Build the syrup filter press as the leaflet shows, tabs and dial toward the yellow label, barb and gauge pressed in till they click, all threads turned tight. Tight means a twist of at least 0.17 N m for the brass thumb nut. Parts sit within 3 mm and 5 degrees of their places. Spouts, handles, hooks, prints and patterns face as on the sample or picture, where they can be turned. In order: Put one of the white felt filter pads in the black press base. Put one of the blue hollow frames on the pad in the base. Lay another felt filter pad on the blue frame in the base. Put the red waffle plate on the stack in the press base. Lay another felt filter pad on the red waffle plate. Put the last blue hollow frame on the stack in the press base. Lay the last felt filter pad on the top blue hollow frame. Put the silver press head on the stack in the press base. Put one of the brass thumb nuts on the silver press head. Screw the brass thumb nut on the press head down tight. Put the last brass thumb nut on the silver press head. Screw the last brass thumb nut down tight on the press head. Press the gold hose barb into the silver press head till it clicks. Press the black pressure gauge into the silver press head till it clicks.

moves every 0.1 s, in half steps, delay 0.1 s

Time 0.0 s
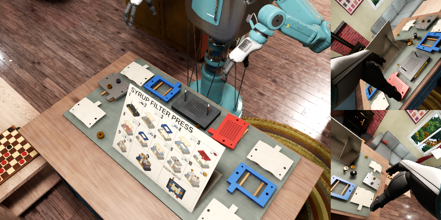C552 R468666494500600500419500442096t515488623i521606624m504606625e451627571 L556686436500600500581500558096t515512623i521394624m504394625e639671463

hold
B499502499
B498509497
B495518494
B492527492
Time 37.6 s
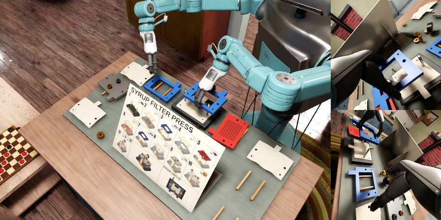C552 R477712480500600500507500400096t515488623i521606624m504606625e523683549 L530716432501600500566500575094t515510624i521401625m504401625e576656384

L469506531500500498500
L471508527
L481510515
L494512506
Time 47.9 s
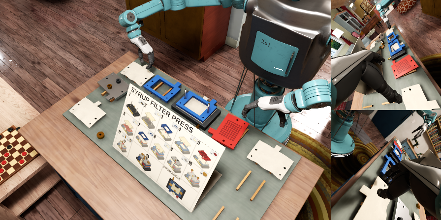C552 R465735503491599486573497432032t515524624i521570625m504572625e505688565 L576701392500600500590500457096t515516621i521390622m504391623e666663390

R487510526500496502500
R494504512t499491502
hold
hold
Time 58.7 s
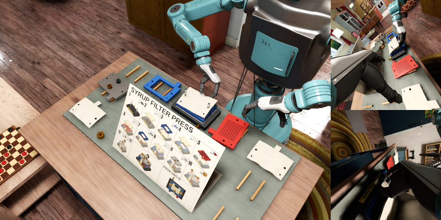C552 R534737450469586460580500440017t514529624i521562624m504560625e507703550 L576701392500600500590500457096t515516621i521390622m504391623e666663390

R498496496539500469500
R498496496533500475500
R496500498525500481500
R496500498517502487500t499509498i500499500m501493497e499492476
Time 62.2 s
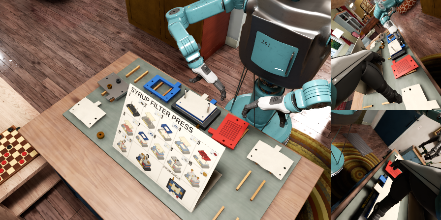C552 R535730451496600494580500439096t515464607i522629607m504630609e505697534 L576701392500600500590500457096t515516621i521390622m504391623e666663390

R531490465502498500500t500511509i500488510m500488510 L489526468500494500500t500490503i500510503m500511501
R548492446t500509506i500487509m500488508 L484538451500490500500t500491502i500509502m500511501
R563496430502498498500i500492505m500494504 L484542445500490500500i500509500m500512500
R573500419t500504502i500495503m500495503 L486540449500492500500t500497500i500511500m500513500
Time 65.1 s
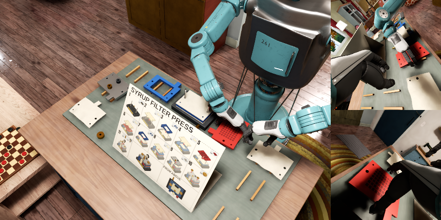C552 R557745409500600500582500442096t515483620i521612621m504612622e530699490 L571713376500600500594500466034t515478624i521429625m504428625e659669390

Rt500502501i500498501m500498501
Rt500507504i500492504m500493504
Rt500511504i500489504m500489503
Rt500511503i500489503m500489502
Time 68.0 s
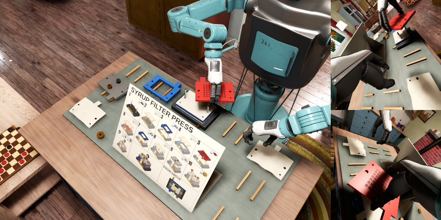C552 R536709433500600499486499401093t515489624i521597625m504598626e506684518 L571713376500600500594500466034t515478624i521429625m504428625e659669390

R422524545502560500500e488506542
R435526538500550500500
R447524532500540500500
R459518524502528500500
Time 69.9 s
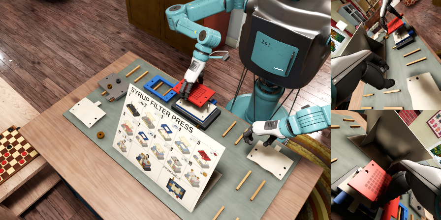C552 R520717440501600501434501425093t515489624i521597625m504598626e505687523 L571713376500600500594500466034t515478624i521429625m504428625e659669390

R508514492
R504512498
R502508500
R500506500
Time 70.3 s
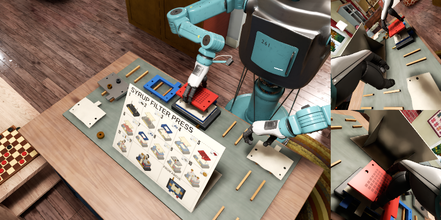C552 R522720438501600501433502425093t515489624i521597625m504598626e506689520 L571713376500600500594500466034t515478624i521429625m504428625e659669390

hold
hold
hold
R500510502
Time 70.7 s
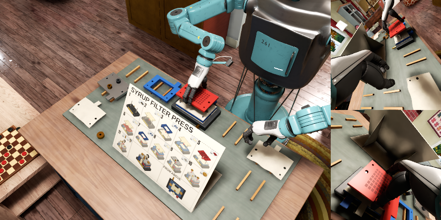C552 R522721438501600501433502425093t515489624i521597625m504598626e506689520 L571713376500600500594500466034t515478624i521429625m504428625e659669390

R500524502e500504504
R500532500
R500534500
R500536500502500500500t502536504
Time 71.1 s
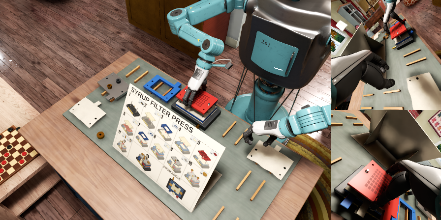C552 R522726438501600501434502425093t515489624i521597625m504598626e506690521 L571713376500600500594500466034t515478624i521429625m504428625e659669390

R500534500
R500528500
R500524502
R500516500
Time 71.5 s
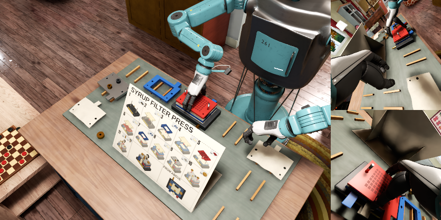C552 R522733438501600502434502425093t516490624i521598625m504598625e507694522 L571713376500600500594500466034t515478624i521429625m504428625e659669390

R500512500t501526504i500484501m500492500
Rt500508502i500495501m500497500
Rt500499500i500501500m500501500
Ri500501500m500501500
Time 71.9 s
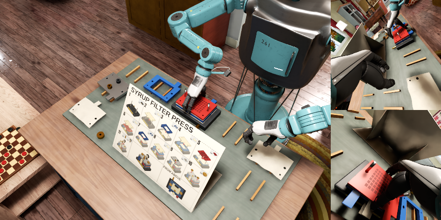C552 R522735438501600502433502425095t516489623i521599625m504599625e507695522 L571713376500600500594500466034t515478624i521429625m504428625e659669390

Rt500499499i500501500m500502500
Rt500499499i500502500m500502500
Rt500495497i500506499m500507499
Rt500493496i500509497m500509498
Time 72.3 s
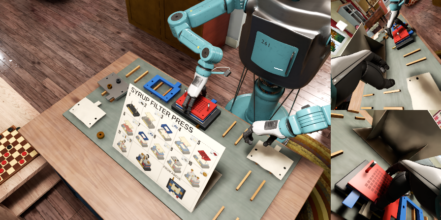C552 R522735438501600502434502425096t516487622i521601625m504601625e507695522 L571713376500600500594500466034t515478624i521429625m504428625e659669390

Rt499496498
Rt501500500
Rt502502502
hold
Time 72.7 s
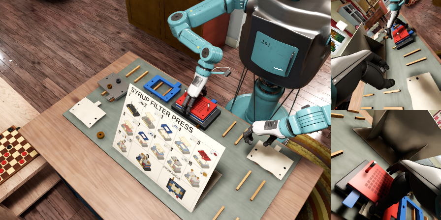C552 R522735438501600502434502425096t516482620i521610622m504610623e507695522 L571713376500600500594500466034t515478624i521429625m504428625e659669390

hold
Rt498501500
hold
hold
R500486500 L512510504498504502500
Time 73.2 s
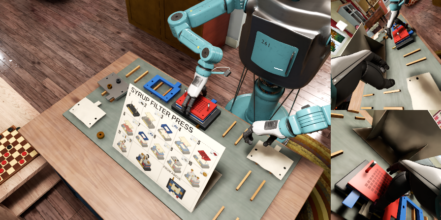C552 R522735438501600502434502425096t516484621i521610622m504610623e507695522 L571713376500600500594500466034t515478624i521429625m504428625e659669390

R500472500 L526524509496512504500
R496466504500498500500 L547544516492520506500e550518496
R490472510500494500500 L563560520490526506500e566522498
R473476525500486500500 L575572523488530508500
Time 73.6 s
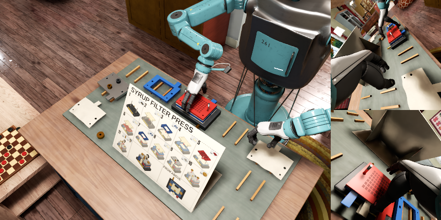C552 R522730439501600502434502425096t515484621i521610622m504610623e507693522 L578719378497600496590501456034t515478624i521429625m504428625e666672389

R457478538500478500500 L577574523490532510500
R438476558498470500500e478474595 L569562521490528508500
R423474571498464500500e484468611 L553550518492522506500
R415470579498458500500 L536532513496514504500
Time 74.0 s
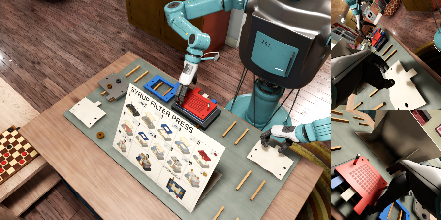C552 R512725448500600501449501414096t515484621i521610622m504610623e503689535 L593733382490599489579501439034t515478624i521429625m504428625e681678391

R413470581500456500500t500498499i500502499m500502499 L522520507498510502500
R413470583500454500500 L510510502
R415470581500456500500
R421472573498458500500 L500502500
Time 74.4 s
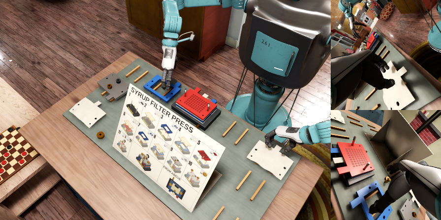C552 R493719465500600501478501403096t516483620i521611621m504611623e503683557 L597737384487598488575502434034t515478624i521429625m504428625e686680392

R432476561500464500500
R444482548500470500500
R457486538500476500500 L500500500
R471490527500484500500
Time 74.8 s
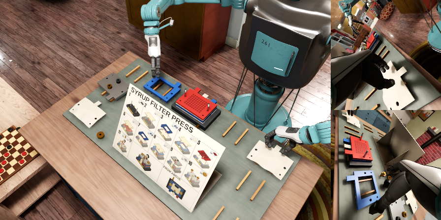C552 R480714477501600500501500400096t515482620i521612621m504612622e504681565 L597737384487598488575502434034t515478624i521429625m504428625e686680392

R481494517500490502500
R492498508
hold
hold
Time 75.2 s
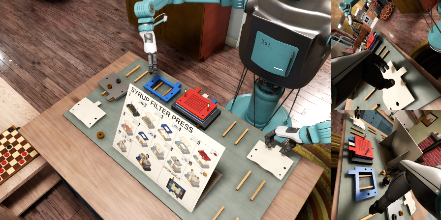C552 R476713480500600499508499400096t515482620i521612621m504612622e504681565 L597737384487598488575502434034t515478624i521429625m504428625e686680392

R500500500 L510506508
L519514519
L527520529
L529524533
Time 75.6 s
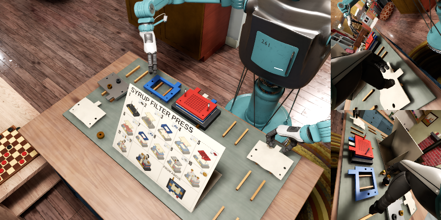C552 R476713480500600500508500400096t515482620i521612621m504612622e504681565 L599739386487598488575501434034t515478624i521429625m504428625e688680393

L523528525
L515532515
L506528506
L502522502t500499500i500502500m500502500
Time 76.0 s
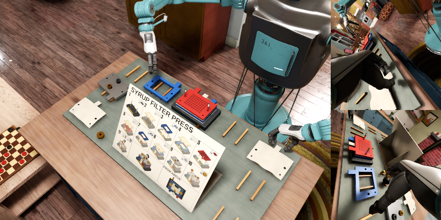C552 R476713480500600500508500400096t515482620i521612621m504612622e504681565 L603745391488598488575501434034t515478624i521429625m504428625e693682394

L496510496t500496499m500501500
L494504494t500499500i500501500m500501500
hold
hold
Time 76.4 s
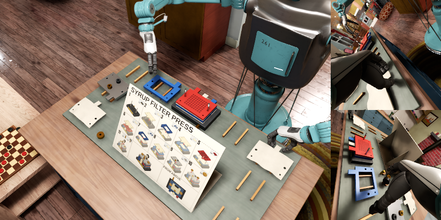C552 R476713480500600500508500400096t515482620i521612621m504612622e504681565 L603747390487598488575502434031t515476624i521430625m504429625e692683394

hold
Lt500495500i500505500m500505500
hold
Lt500495500i500505500m500505500
Lt500496500i500505500m500505500
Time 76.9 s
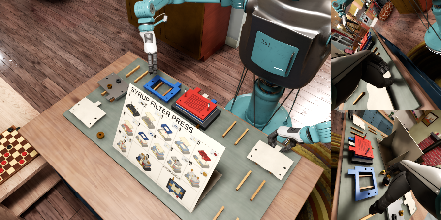C552 R476713480500600500508500400096t515482620i521612621m504612622e504681565 L603747390487598488575502434023t515472624i521434625m504434625e692683394

Lt500496500i500505500m500505500
Lt500501500i500505500m500505500
Lt500496499i500502499m500500499
Lt501490497i500504498m500500499
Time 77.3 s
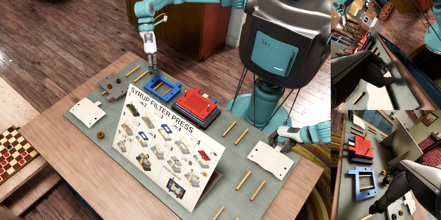C552 R476713480500600500508500400096t515482620i521612621m504612622e504681565 L603747390487598488575502434019t515473625i521438626m504438626e692683394

Lt501484496i500506498m500501499
Lt501486496m500503499
Li499508498m500505499
Li499509497m500505498
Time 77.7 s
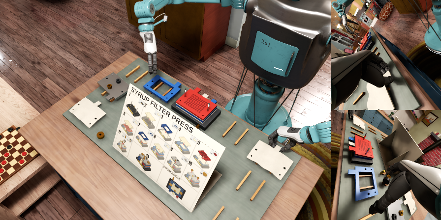C552 R476713480500600500508500400096t515482620i521612621m504612622e504681565 L603747390487598488575502434017t515469624i522437626m504436625e692683394

Lt501489497
hold
hold
L500484500
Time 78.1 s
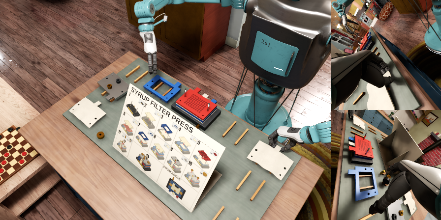C552 R476713480500600500508500400096t515482620i521612621m504612622e504681565 L603747390487598488575502434017t515469624i521438625m504437625e692683394

L500468500
L500452500
L500444500e508478500
L500430500e508472500
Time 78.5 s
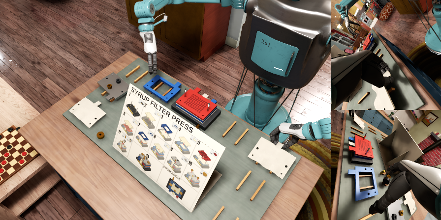C552 R476713480500600500508500400096t515482620i521612621m504612622e504681565 L603740390487598488575501434017t515469624i521438625m504437625e693681394

L500422500e506472500
L500430500e502478500
L496446502500502502500e496484498
L482464509498500504500
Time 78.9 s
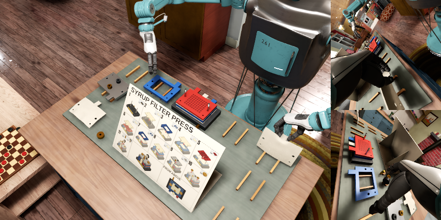C552 R476713480500600500508500400096t515482620i521612621m504612622e504681565 L603725390487598488575502434017t515469624i521438625m504437625e694676394

L461476519494500506500
L433482531488500510500
L412484545481500515500
L398482556477500519500e435488484
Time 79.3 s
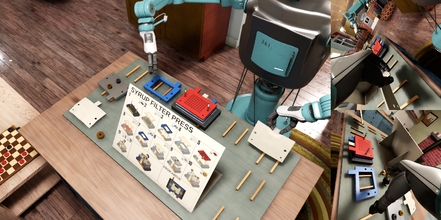C552 R476713480500600500508500400096t515482620i521612621m504612622e504681565 L592720395482597482575501434017t515469624i521438625m504437625e689675393

L394480564475500523500e420482487
L391478572473500523500
L393478576475500523500
L395482578477500521500
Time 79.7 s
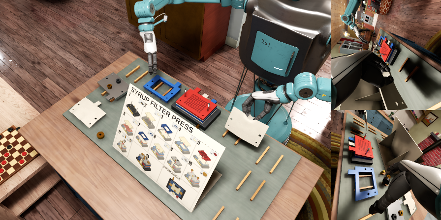C552 R476713480500600500508500400096t515482620i521612621m504612622e504681565 L570715408468588465575500434017t515469624i521438625m504437625e673672390

L395482578479498519500
L397488582481498517500
L399496584483500513500e377510531
L403510582488500512500e380514542
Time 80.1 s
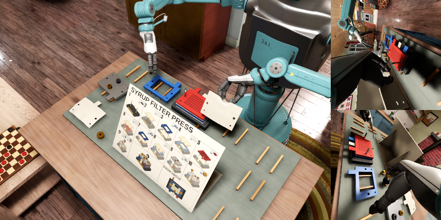C552 R476713480500600500508500400096t515482620i521612621m504612622e504681565 L548712424458578453575500434017t515469624i521438625m504437625e650672391

L409520577490500510500
L426528563492500508500
L444528550494500506500
L465522533494500504500
